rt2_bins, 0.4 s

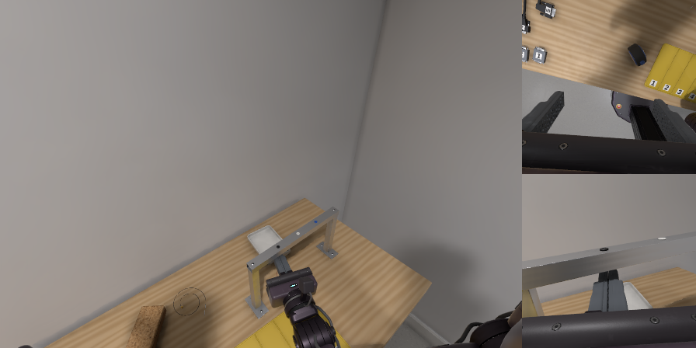R 507 -121 145, 87 -50 4, -50 -87 -1, 0. L 423 321 344, 0 0 -100, 0 -100 0, 110. Base. Camera 245 194 671, 59 -60 -55, -73 -68 -4

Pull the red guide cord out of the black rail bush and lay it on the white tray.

0 128 128 130 128 128 128 255 128 128 128 128 128 128 0 128 128 128
